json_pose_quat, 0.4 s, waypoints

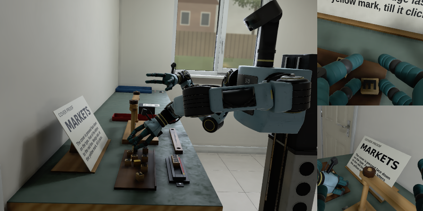R 453 -281 283, 67 74 -7, 74 -65 19, 112, tips 19 -66 131, 19 66 131, -19 66 131, -19 -66 131. L 551 -35 49, 76 21 -62, 27 -96 0, 17, tips 19 17 130, 19 -16 131, -19 -19 132, -19 19 131. Base. Camera 496 932 403, -4 -98 -19, -100 3 5
{"right": {"position": [0.453, -0.281, 0.283], "rotation": [0.218, -0.638, -0.358, -0.646], "gripper": 0.112, "thumb": [0.019, -0.066, 0.131], "index": [0.019, 0.066, 0.131], "middle": [-0.019, 0.066, 0.131], "ring": [-0.019, -0.066, 0.131]}, "left": {"position": [0.551, -0.035, 0.049], "rotation": [0.059, -0.891, -0.121, -0.434], "gripper": 0.017, "thumb": [0.019, 0.017, 0.130], "index": [0.019, -0.016, 0.131], "middle": [-0.019, -0.019, 0.132], "ring": [-0.019, 0.019, 0.131]}, "base": [0.000, 0.000, 0.000]}

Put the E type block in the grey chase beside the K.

{"right": {"rotation": [0.217, -0.637, -0.359, -0.646]}, "left": {"position": [0.561, -0.019, 0.108], "rotation": [0.027, -0.898, -0.053, -0.437], "gripper": 0.019, "index": [0.019, -0.018, 0.131], "middle": [-0.019, -0.016, 0.131], "ring": [-0.019, 0.016, 0.131]}}
